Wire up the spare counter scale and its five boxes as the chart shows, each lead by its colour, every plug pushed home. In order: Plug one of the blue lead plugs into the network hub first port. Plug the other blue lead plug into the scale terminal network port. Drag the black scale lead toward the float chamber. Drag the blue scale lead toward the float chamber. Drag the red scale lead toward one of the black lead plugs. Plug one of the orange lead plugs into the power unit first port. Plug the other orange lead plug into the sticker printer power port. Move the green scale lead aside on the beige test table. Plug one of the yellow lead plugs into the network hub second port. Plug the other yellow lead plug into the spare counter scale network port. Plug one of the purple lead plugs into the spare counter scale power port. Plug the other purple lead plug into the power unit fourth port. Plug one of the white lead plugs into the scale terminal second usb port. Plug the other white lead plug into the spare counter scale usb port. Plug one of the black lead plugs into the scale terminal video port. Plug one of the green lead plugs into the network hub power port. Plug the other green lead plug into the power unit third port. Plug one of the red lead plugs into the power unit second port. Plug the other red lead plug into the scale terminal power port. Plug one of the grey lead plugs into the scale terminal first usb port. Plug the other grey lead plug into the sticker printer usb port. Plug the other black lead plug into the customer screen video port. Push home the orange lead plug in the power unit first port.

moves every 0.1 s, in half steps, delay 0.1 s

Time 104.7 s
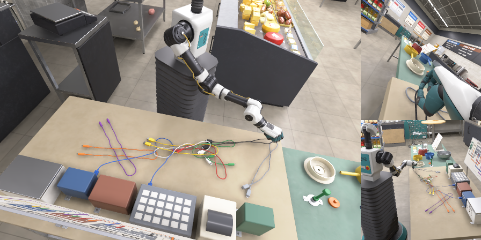C549 R650719409537590477576456453000t517538607i519552609m506545563r490543556l478541551e556685485

hold
R499500504501500504500
R499506504503500508500
R499514504504500513500
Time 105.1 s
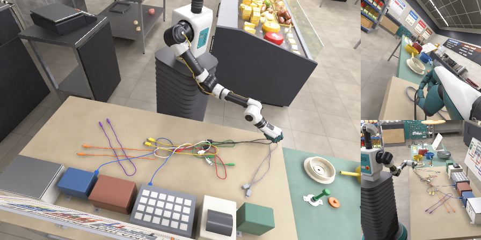C549 R650720409536591478577458452000t517538607i519552609m506545563r490543556l478541551e556684485

R498520502504502513500
R496526501504502513500
R496524499504502513500
R496516499504500513500
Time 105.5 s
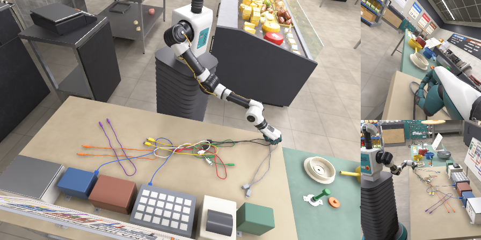C549 R649726409526595481581468450000t517538607i519552609m506545563r490543556l478541551e558681482

R498508502503500510500
R500500502501500506500
R499498504
hold
